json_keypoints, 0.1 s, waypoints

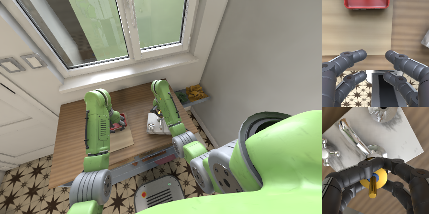R 531 -167 119, 0 -1 -100, 81 59 0, 0, tips 22 4 137, 18 11 145, -18 14 145, -18 -20 146. L 475 118 190, 0 0 -100, 0 -100 0, 26, tips 18 21 147, 18 -21 147, -18 -21 147, -18 21 147. Base. Camera 104 -22 807, 56 -19 -81, -32 -95 0
{"right": {"points": [530.5, -166.0, 238.9, 522.6, -172.7, 118.9, 538.7, -160.9, 118.9], "thumb": [21.8, 4.4, 136.9], "index": [18.4, 10.6, 144.5], "middle": [-18.4, 14.0, 145.4], "ring": [-18.4, -20.5, 146.1]}, "left": {"points": [475.2, 118.7, 310.2, 475.0, 95.5, 190.3, 475.0, 141.3, 190.2], "thumb": [18.4, 21.3, 146.7], "index": [18.4, -20.5, 146.8], "middle": [-18.4, -20.9, 146.8], "ring": [-18.4, 20.7, 146.5]}, "base": [0.0, 0.0, 0.000]}

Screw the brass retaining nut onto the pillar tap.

{"right": {"points": [531.0, -169.6, 240.3, 521.3, -168.9, 120.3, 541.3, -170.3, 120.4], "thumb": [18.4, 15.1, 128.2], "index": [18.4, -30.6, 112.9], "middle": [-18.4, -30.3, 112.0], "ring": [-18.4, 29.4, 112.9]}, "left": {"points": [475.0, 117.9, 311.0, 474.9, 94.6, 191.0, 474.9, 141.4, 191.0], "thumb": [18.4, 21.4, 146.7], "index": [18.4, -20.6, 147.4], "middle": [-18.4, -21.1, 146.9], "ring": [-18.4, 20.2, 145.9]}, "base": [-0.9, 0.6, 0.000]}
